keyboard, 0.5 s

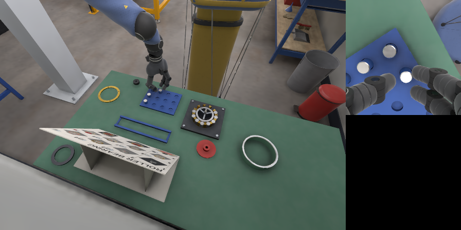R -75 651 626, 1 100 0, 82 -1 58, 20, tips 0 -22 177, 15 21 178, -15 21 179. Base. Camera 707, 0 83 56, 100 0 0

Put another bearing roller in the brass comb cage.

> a1 f13 w1
